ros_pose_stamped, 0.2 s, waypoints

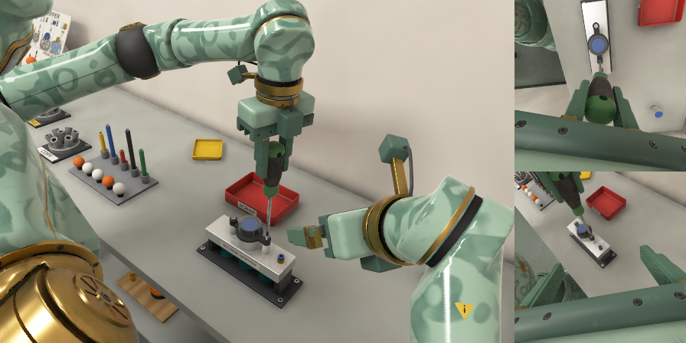R 417 -259 271, 30 69 -66, 92 -39 0, 110. L 444 -106 278, 1 0 -100, 99 -15 1, 32. Base. Camera 80 -455 614, 57 60 -57, 75 -66 5
right_pose: {position: {x: 0.4173, y: -0.2592, z: 0.2710}, orientation: {x: -0.761, y: -0.501, z: -0.344, w: 0.228}}
right_gripper: {position: 0.1096}
left_pose: {position: {x: 0.4443, y: -0.1059, z: 0.2777}, orientation: {x: 0.760, y: 0.650, z: 0.003, w: 0.003}}
left_gripper: {position: 0.0316}
base: {forward: 0.0000, left: 0.0000, turn_left: 0.000}

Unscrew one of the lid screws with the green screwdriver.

right_pose: {position: {x: 0.4178, y: -0.2590, z: 0.2703}, orientation: {x: -0.759, y: -0.501, z: -0.348, w: 0.227}}
right_gripper: {position: 0.1100}
left_pose: {position: {x: 0.4446, y: -0.1059, z: 0.2723}, orientation: {x: 0.607, y: 0.795, z: 0.003, w: 0.002}}
left_gripper: {position: 0.0002}
base: {forward: 0.0002, left: -0.0006, turn_left: 0.000}
